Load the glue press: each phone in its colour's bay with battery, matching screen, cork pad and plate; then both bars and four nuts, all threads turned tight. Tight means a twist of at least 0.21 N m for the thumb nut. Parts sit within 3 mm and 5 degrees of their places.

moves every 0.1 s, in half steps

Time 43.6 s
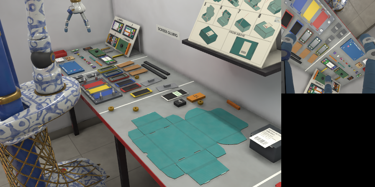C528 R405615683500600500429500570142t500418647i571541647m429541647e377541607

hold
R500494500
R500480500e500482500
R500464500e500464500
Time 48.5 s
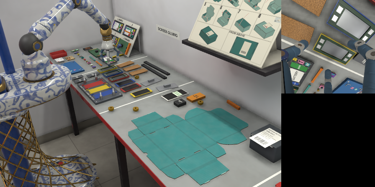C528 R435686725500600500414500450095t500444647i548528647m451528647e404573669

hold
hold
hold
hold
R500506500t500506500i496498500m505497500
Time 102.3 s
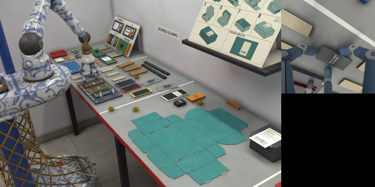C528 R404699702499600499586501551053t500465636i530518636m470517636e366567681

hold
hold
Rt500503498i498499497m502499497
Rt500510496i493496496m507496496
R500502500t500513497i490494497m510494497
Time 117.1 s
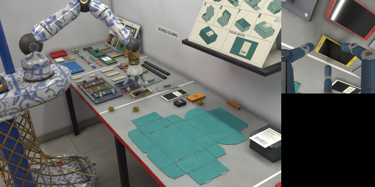C528 R481691628499600500587501550068t500457646i536521646m464520646e424573646

Rt500499500
R501502502i502501500
R499514503
R499526503502498499500
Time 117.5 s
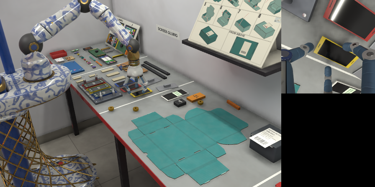C528 R481693629499600500587501550071t500456646i538522647m462522646e424574646

R501530502
R500528500
R498518501
hold
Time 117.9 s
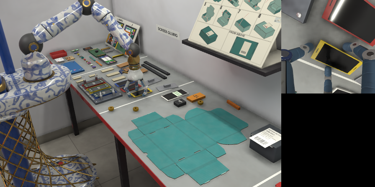C528 R481698629499600500586500550072t500456646i538522647m462522646e426577646

hold
Rt500502500i498499500m502499500
Rt500507500i493496500m507496500
R502500499t500512500i490494500m510494500
Rt500511500i490494500m510494500
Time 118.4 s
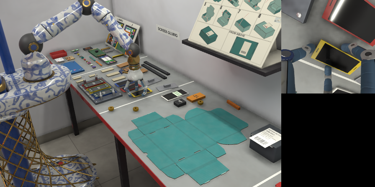C528 R481698629499600500586500550061t500462646i534519647m467519647e427577646

R500500500t500501500i498499500m502499500
Rt500500499i497498498m503499498
hold
hold
Ri497499500m503499500
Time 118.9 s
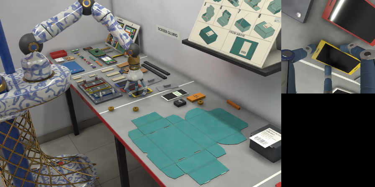C528 R481698629499600500586500550059t500462646i533519646m467519646e427577646

hold
hold
R500470500
R496440501i496499499e476464509
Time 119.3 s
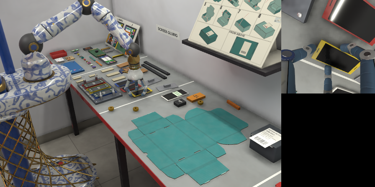C528 R481695629500600500586500550060t500462646i533519647m467519647e426576646

R479422506498500501500
R457418511
R428444519499500503500
R405474526
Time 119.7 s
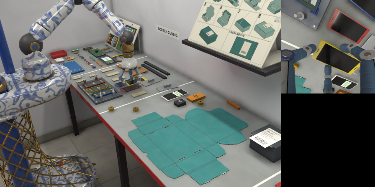C528 R471680631499600500586501550060t500462646i533519646m467519647e415562648

R396494529498500505500
R391500529m503498499
R391500529498500505500e438466518
R391500529e438470518
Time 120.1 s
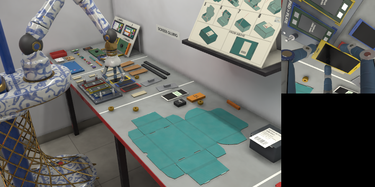C528 R448679637497600498586503550059t500462646i533519646m467518646e401552651

R392500530498498505500e440470511
R394504530m504499499
R403522526498500505500
R416540522
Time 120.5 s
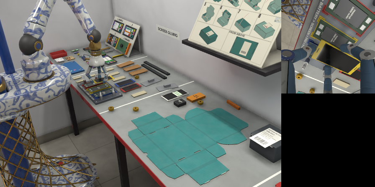C528 R425681644495600497586506551059t500462646i533519646m467518646e390547653

R450550514
R479550506
R496532501
R500510500
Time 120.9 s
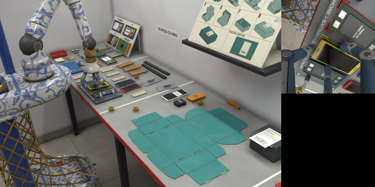C528 R418691645494600496586507550059t500462646i533519646m467518646e396552655

hold
hold
R500506500502498499500
R502512499
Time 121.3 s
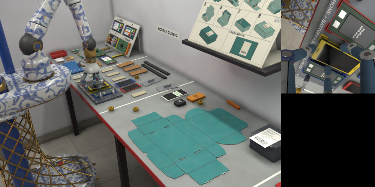C528 R418692646494600497586507551059t500462646i533519646m467518646e397552654

hold
R503502501
hold
R503500501m504500500
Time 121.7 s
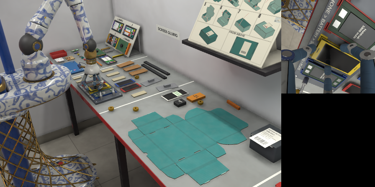C528 R418693645494600497586506551059t500462646i533519646m467518646e399552654

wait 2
Ri498499500m503499500
Rt500501500i499500500m501500500
Rt500499500i501500500m499500500
Rt500498500i501501500m499501500
Rt500498500i502501500m498501500
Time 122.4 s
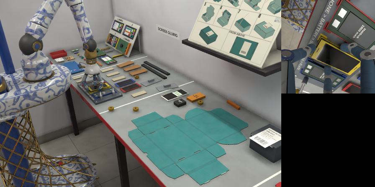C528 R419693646494600497586506551062t500461646i534519647m466519647e399552654

Ri501501500
R500496500t500498500i502501500m498502500
R502472499t500497500i502502500m498502500
R508448504m498502500
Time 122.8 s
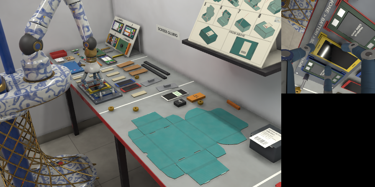C528 R419689646494600497586506551067t500458646i536521647m464520647e396551654

R529440515i502501500
R557444528501500497500e460490514
R579466537
R590488542501500497500
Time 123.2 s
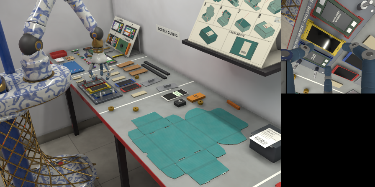C528 R433679652496600498586505551069t500458646i537521647m463521647e389549657

R595498545501500496500
R595504545502500495500
R585522542502500495500
R572542534e544560527
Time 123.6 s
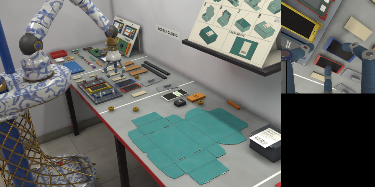C528 R452682662498600499586503551069t500458646i537521647m463521647e397558662

R544552520e535552521
R516550509501500497500e527536511
R503532503e514516503
Re504504501
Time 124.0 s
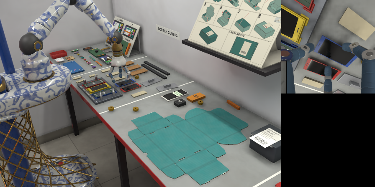C528 R456691664499600499586502551069t500458646i537521647m463521647e403567666

hold
hold
R499516498502500499500
R499530498
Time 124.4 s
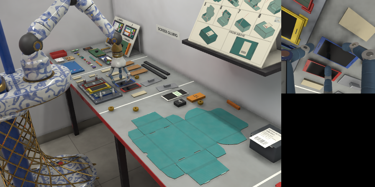C528 R456693663499600500586501551069t500458646i537521647m463521647e404567665

R501532497
R500524500
R500514500
hold
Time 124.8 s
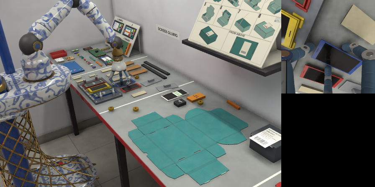C528 R456698663499600500586501551069t500458646i537521647m463521647e407571666

R500500500
Rt500502500i498499500m503499500
R500500500t500508500i493496500m507496500
Rt500511500i490494500m511494500
R500500500t500508500i493496500m507496500
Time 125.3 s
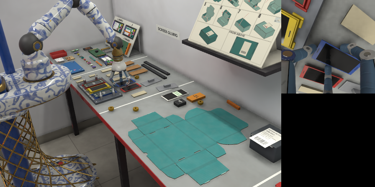C528 R456698663499600500586501551059t500463646i533519647m467519647e407571666

Rt500501500i496498499m504498499
Rt500500499
hold
hold
Ri497499499
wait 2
R500474500
R499448498
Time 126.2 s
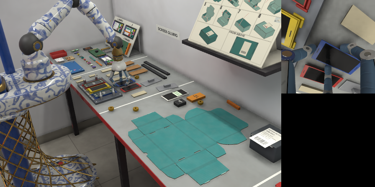C528 R456696664499600500586501551059t500463646i533519646m467519647e406569665

R491428488e462452490
R480422475498500501500
R462440454
R447466434497500503500
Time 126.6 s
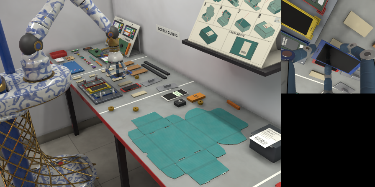C528 R451681658500600499586501551059t500463646i533519646m467519647e398558661

R441486424498500505500
R438496422498500505500
R437502421498500505500e497472467
R438506422496500506500
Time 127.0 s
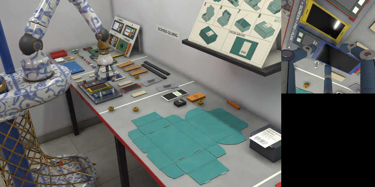C528 R440679643497600499586503551059t500463646i533519646m467519647e396549652

R445524430
R456544443
R473552467499500503500
R490546489
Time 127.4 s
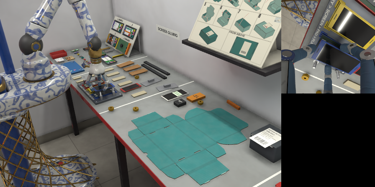C528 R428687629495600497586506551059t500463646i533519646m467519647e403550645

R497528497
R499508498
R500500500
hold
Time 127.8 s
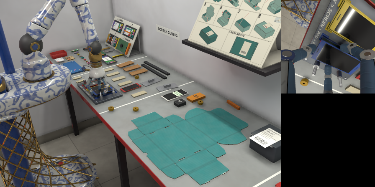C528 R428691629494600497586506551059t500463646i533519646m467519647e407552645

hold
hold
R500506500
R502512499499502498500
R502510499
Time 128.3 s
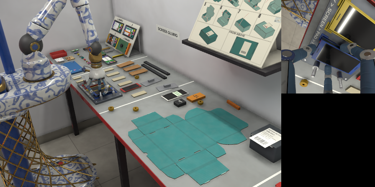C528 R428692629495600497586506551059t500463646i533519646m467519647e408553644

R503502501
R503500501
R503500501
hold
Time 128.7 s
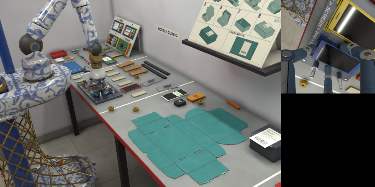C528 R428693629495600497586506550059t500463646i533519646m467519647e408553644

hold
Ri497499500m503499499
Rt500501500i499500500m501500500
Rt500499500i501500500m499500500
Rt500498500i501501500m499501500
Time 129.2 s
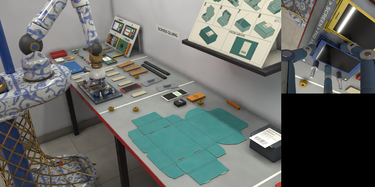C528 R429693629495600497586506550061t500462646i534519647m467519647e408553644

Rt500498500i502501500m498501500
Rt500498500
R500496500t500498500i502502500m498501500
R502474499t500498500i501501500m498501500
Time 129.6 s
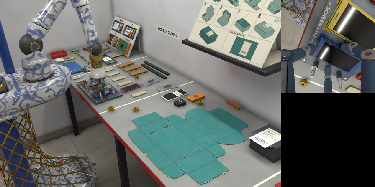C528 R429692629495600497586506550065t500460646i536520647m465520647e408553644

R505452502500504500500t500498500i501501500m498501500
R524442513499528498500
R544444522497558499500e449496548
R552464526497578499500e469518556
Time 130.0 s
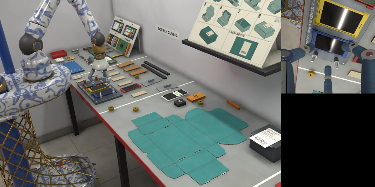C528 R435680632495600497597505523068t500458646i536521646m464521647e398549650

R554484527497588497500
R554496525496590495500
R549500525497592497500
R547500524499592496500
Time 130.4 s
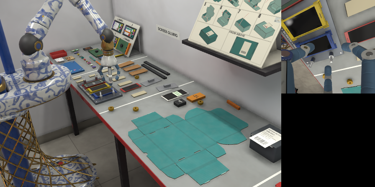C528 R446679638495600498589503455068t500458646i537521646m464521647e397557661

R546500522498592494500
R542500521498592494500e503542537
R542500521501592496500e504544535
R544500520501592496500
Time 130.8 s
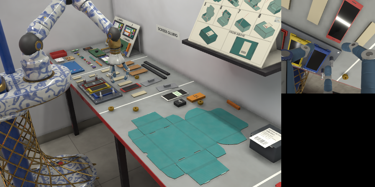C528 R456679643497600499539500408068t500458646i537521646m464521647e398567669

R544500520499592496500
R544500522499590496500
R547500524501592496500
R549502523501594497500e514546516
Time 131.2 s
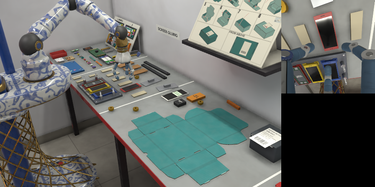C528 R466679648499600500471499404068t500458646i537521646m464521647e401575673

R549508525501594497500e518550515
R549524525501590496500e522552509
R546540522501584496500e525558506
R528550513501554497500e520550503
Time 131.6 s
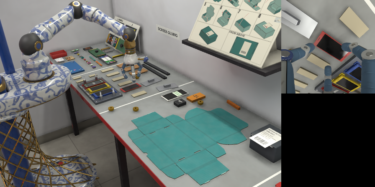C528 R477686653500600500419500441068t500458646i537521646m464521647e406588675

R511548507502524499500e515534501
R503528501
hold
hold
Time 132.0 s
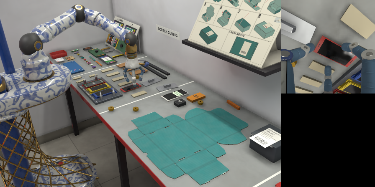C528 R477691653500600500416500446068t500458646i537521646m464521647e408593675

R500498500499500498500
hold
R500502500
R500516500
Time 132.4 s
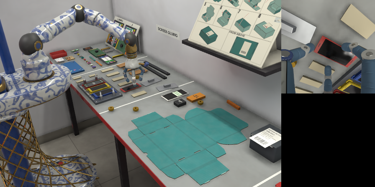C528 R477691653501600500416501446068t500458646i537521646m464521647e408593676

R500530500502500499500
R500532500
R500526500
R500514500
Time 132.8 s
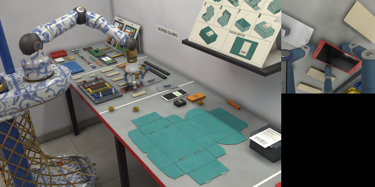C528 R477698653501600501416501446068t500458646i537521646m464521647e409596675

hold
hold
Rt500502500i497499500m503499500
Rt500508500i493496500m508496500
R500500500t500511500i490494500m511494500
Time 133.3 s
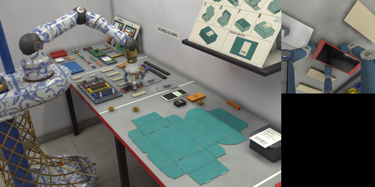C528 R477698653501600501416501446060t500462646i533519647m467519647e409596675

Rt500502500i499499500m502499500
Rt500500499i496498499m504498499
Rt500500499
hold
Ri496499499
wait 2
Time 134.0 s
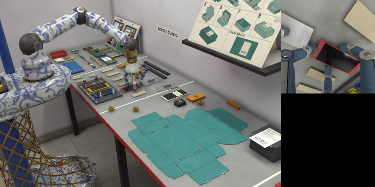C528 R477698653501600501416501446059t500462646i533518647m467519647e410596675

R500474500
R497446499500494500500e486472503
R484424502498474501500
R467420503499448503500
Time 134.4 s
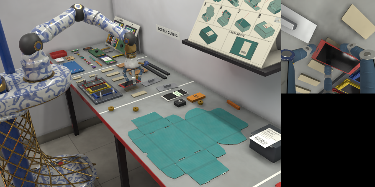C528 R476688653501600501421501439059t500462646i533518647m467518647e406590676

R444440505499426503500
R426470507499412503500e447442506
R421488511499406504500e449452506
R423496511498404505500e456456501
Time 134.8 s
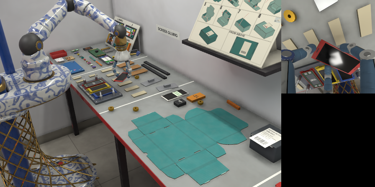C528 R462679655499600501472500404059t500462646i533518647m467518647e395576677

R429500509499404504500e460456495
R431502508499406504500
R432500507499406504500
R435500509500406506500
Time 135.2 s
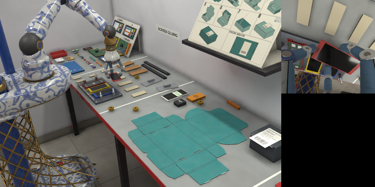C528 R446679657497600499543500410059t500462646i533518647m467518647e387566675

R437500508500406506500e472460482
R435500509500406506500e472462480
R431500508502406506500e472460476
R431500508502406506500e473460473
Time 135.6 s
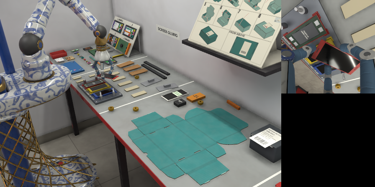C528 R433680659495600497588503452059t500462646i533518647m467518647e381557670

R427500509502406506500e475462471
R421504509503406508500e477464470
R421522509503410508500e491480480
R431540510502424506500e509498495
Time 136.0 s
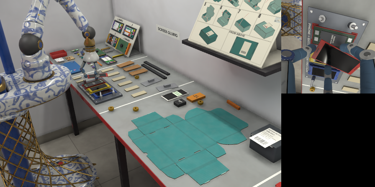C528 R414682661494600495595507530059t500462646i533518647m467518647e376550664

R457550505501452504500e526514508
R483548500501480504500e535524515
R496530499501494502500
hold
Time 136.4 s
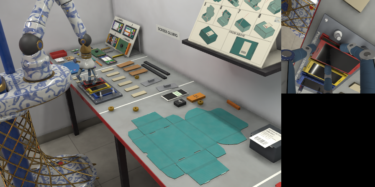C528 R408691661493600494586509551059t500462646i533518647m467518647e381553666

hold
hold
Rm504499499
hold
R502502499502500499500
